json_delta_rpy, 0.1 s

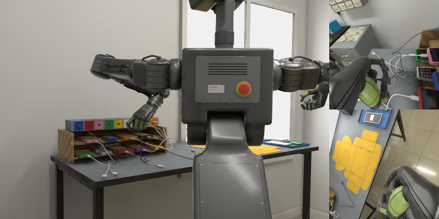R 471 -420 265, -3 91 -42, 55 -33 -77, 8, tips 17 30 107, 18 64 108, 6 44 74, -10 40 66, -21 39 59. L 335 345 137, 16 32 -93, 93 -36 4, 1, tips 16 -35 105, 28 -56 108, 6 -45 62, -10 -43 56, -22 -42 51. Base. Camera -1056 143 303, 100 5 -5, 5 -100 1

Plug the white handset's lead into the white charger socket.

{"left": {"position": {"x": 18.2, "y": -1.1, "z": 5.2}, "rotation": {"roll": 0.9, "pitch": -0.2, "yaw": -5.9}, "grip": 0.00}}
